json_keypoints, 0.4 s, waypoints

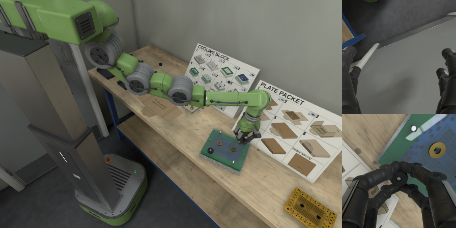R 224 -777 72, 0 -1 -100, -56 83 -1, 0, tips 19 -4 145, 18 6 145, -18 3 145, -18 -3 144. L 133 488 -9, 0 0 -100, -70 71 0, 126, tips 18 74 147, 18 -74 147, -18 -74 147, -18 74 147. Base. Camera -447 -696 832, 64 28 -71, 41 -91 0
{"right": {"points": [223.6, -776.0, 192.4, 229.3, -785.4, 72.5, 218.1, -768.8, 72.3], "thumb": [19.1, -4.3, 145.5], "index": [18.4, 6.3, 145.5], "middle": [-18.4, 3.5, 144.8], "ring": [-18.4, -2.6, 144.3]}, "left": {"points": [133.4, 488.5, 111.4, 81.7, 540.1, -8.6, 184.5, 436.4, -8.6], "thumb": [18.4, 74.0, 146.6], "index": [18.4, -74.1, 146.5], "middle": [-18.4, -74.1, 146.5], "ring": [-18.4, 74.1, 146.5]}, "base": [0.0, 0.0, 0.000]}

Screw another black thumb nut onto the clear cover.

{"right": {"points": [223.2, -777.0, 189.5, 220.6, -787.0, 69.5, 225.4, -767.5, 69.5], "thumb": [18.1, 9.5, 137.9], "index": [18.4, -16.5, 132.7], "middle": [-18.4, -16.7, 133.0], "ring": [-18.4, 16.8, 132.8]}, "left": {"points": [133.3, 488.3, 111.7, 81.1, 539.6, -8.3, 184.4, 436.3, -8.4]}, "base": [-0.1, 0.0, -0.001]}
